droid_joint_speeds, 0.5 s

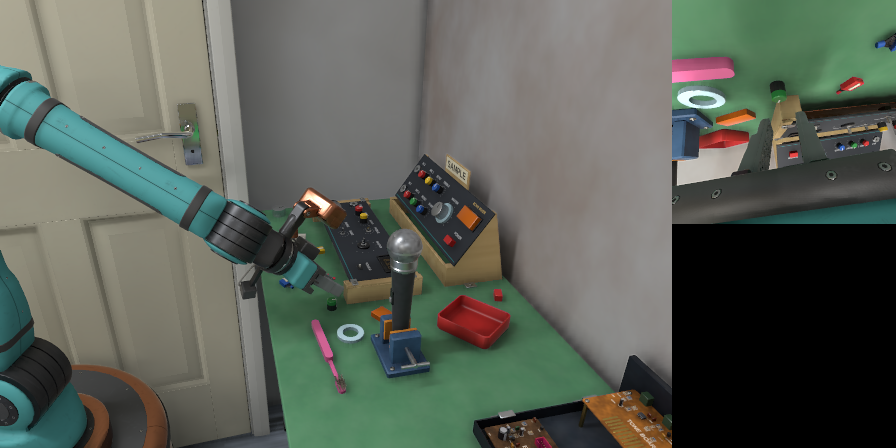R joints 2 -7 129 59 31 -82, 660 77 54, 61 42 -68, -57 82 0, 28. Camera 730 -729 571, -7 90 -44, 100 7 -1

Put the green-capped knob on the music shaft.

[0.01, 0.02, 0.02, 0.07, -0.01, -0.09, 0.75]
